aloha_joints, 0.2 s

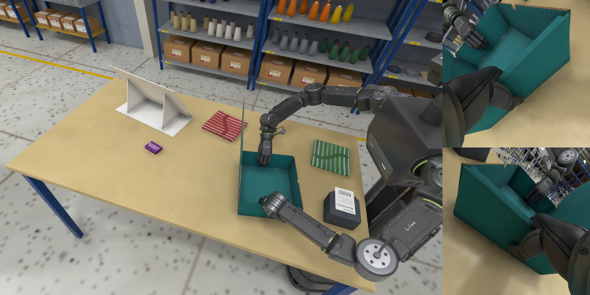R joints 56 47 -73 90 102 -54 -59, 493 -136 34, 1 8 -100, 7 99 8, 9, tips 13 30 103, 17 52 104, 3 53 104, -11 53 101, -23 54 91. L joints 64 41 -82 86 95 -63 -58, 502 138 26, 2 15 -99, 9 98 15, 4, tips 13 -32 103, 19 -49 105, 3 -48 103, -10 -47 102, -23 -47 91. Torso joints 720. Base. Camera 732 633 906, -2 -70 -72, -100 -4 7
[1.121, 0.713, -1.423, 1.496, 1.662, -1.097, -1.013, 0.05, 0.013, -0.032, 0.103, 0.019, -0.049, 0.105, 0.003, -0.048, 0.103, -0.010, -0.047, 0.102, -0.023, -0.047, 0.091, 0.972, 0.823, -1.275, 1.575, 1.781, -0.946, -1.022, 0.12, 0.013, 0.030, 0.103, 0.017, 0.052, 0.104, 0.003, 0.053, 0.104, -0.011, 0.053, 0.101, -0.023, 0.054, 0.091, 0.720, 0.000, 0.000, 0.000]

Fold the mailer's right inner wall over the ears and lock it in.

[1.126, 0.700, -1.437, 1.484, 1.645, -1.105, -0.997, 0.00, 0.016, -0.058, 0.090, 0.016, -0.029, 0.096, 0.004, -0.043, 0.101, -0.010, -0.042, 0.100, -0.023, -0.046, 0.091, 0.967, 0.791, -1.297, 1.539, 1.750, -0.944, -1.015, 0.01, 0.016, 0.055, 0.091, 0.017, 0.040, 0.100, 0.004, 0.048, 0.101, -0.010, 0.052, 0.101, -0.023, 0.054, 0.091, 0.719, 0.000, 0.000, 0.000]
